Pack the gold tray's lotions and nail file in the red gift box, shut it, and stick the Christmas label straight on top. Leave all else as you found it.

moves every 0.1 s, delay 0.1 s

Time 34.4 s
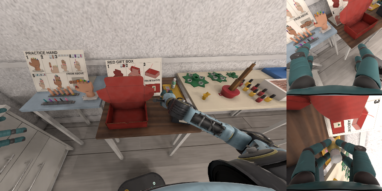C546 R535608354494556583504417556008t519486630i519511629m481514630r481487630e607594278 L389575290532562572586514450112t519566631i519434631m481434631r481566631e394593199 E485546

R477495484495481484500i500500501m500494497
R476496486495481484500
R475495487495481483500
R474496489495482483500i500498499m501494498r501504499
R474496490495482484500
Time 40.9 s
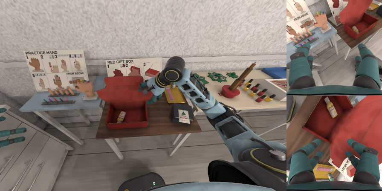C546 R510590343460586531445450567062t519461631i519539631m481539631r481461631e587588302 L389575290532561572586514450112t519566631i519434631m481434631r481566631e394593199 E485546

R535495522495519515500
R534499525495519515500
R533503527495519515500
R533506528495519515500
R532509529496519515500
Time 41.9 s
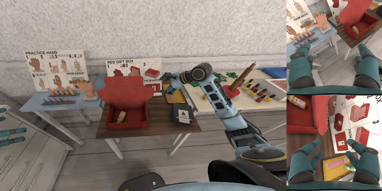C546 R537594366445569547513452587062t519461631i519539631m481539631r481461631e601595284 L389575290532562572586514450112t519566631i519434631m481434631r481566631e394593199 E485546

R529518528498520515500
R529519527499520515500
R529520527499520515500
R529520527499520515500
R529521527499520515500
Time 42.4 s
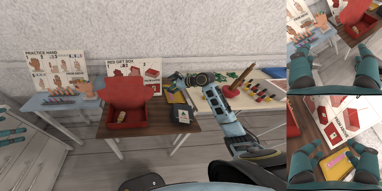C546 R547601377446560559543460581062t519461631i519539631m481539631r481461631e599600279 L389575290532562572586514450112t519566631i519434631m481434631r481566631e394593199 E485546

R529522527499521515500
R528523527499521515500
R528523528500520515500
R528523528500520515500
R529524529500520516500
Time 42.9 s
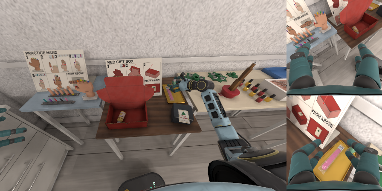C546 R560610390453549573573475564062t519461631i519539631m481539631r481461631e593606277 L389575290532562572586514450112t519566631i519434631m481434631r481566631e394593199 E485546

R529524529500520516500
R528525530500520516500
R528524529500520515500
R524522526500518513500
R520518521501515511500
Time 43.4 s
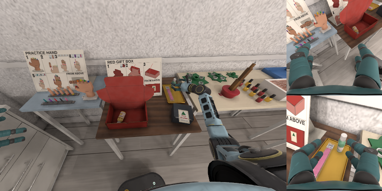C546 R571619402463541584590492544062t519461631i519539631m481539631r481461631e587608279 L389575290532562572586514450112t519566631i519434631m481434631r481566631e394593199 E485546

R513512514501510507500
R507506508501506504500
hold
R500499501500501501500
R500499500
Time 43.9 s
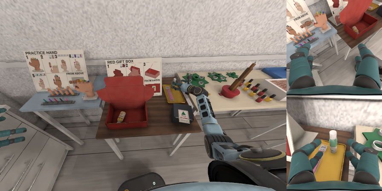C546 R576623407469537588594500533062t519461631i519539631m481539631r481461631e583609282 L389575290532562572586514450112t519566631i519434631m481434631r481566631e394593199 E485546

hold
hold
R498504504t500505500i500495501m500495500r500505500
R496508508
R494512512t500505500i500495501r500505500
R494514514t500505500i500495500m500495500r500505500
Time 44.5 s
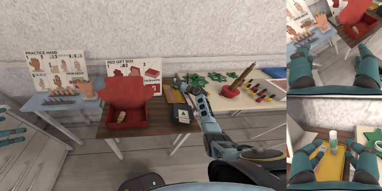C546 R575626409469537588594500533053t519465631i519535631m481535631r481465631e581608285 L389575290532562572586514450112t519566631i519434631m481434631r481566631e394593199 E485546

R494514514t500505500i500495500m500495500r500505500
R494513514t500505500i500495500m500495500r500505500
R495511514t500505500i500494500m500495500r500505500
R495509513t500505500i500494500m500494500r500505500
R495508512t500505500i500494500m500494500r500505500
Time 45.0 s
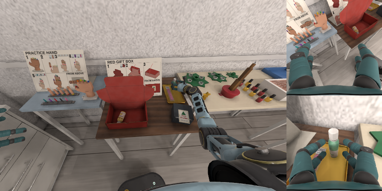C546 R572631415469537588594500533038t519473631i519527632m481529632r481472631e578604291 L389575290532562572586514450112t519566631i519434631m481434631r481566631e394593199 E485546

R496506511t500505500i500494500m500494500r500506500
R497504507t500505500i500494500m500494500r500506500
Rt500505500i500494500m500494500r500506500
Rt500505500i500494500m500494500r500506500
Rt500505500i500494500m500494500r500506500
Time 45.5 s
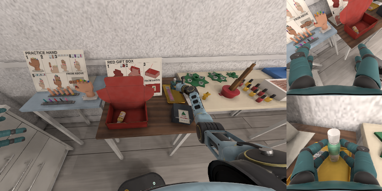C546 R571633418469537588594500533022t519480631i519519632m481521632r481479632e576602295 L389575290532562572586514450112t519566631i519434631m481434631r481566631e394593199 E485546

Rt500502499i500497499m500497499r500503499
Rt500504498i500492497m500492497r500508497
Rt500507497i500487495m500487495r500513495
Rt500509497i500486494m500485494r500514495
Rm500486495
Ri500487495
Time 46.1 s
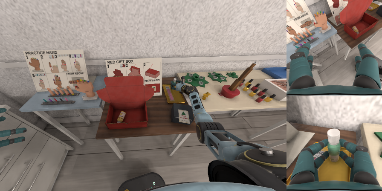C546 R571633418469537588594500533020t519481631i519517631m481519631r481480631e576602295 L389575290532562572586514450112t519566631i519434631m481434631r481566631e394593199 E485546

R500493499500499499500t500507498i500489496m500488496r500512496
R500481497500497497500t500506498i500490496m500489496r500511496
R498473495501493493500i500491497
R495472490502489489500m500490497r500510497
R492476487502485486500
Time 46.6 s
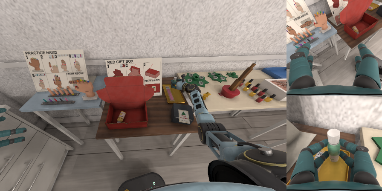C546 R570626417467539586592494539020t519481631i519518631m481519631r481480631e579602293 L389575290532562572586514450112t519566631i519434631m481434631r481566631e394593199 E485546

R490479484502483484500t500505499i500491497m500491497r500509497
R488482482502482483500
R487483480502481483500i500492498
R486483479502481483500
R485483477502481483500
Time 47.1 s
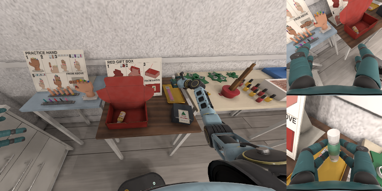C546 R566620411458545579579475556020t519481631i519518631m481519631r481480631e584602291 L389575290532562572586514450112t519566631i519434631m481434631r481566631e394593199 E485546

R485483476502481483500
R485484475502481483500
R484484474502481483500
R483484474502481483500
R483485473502481483500
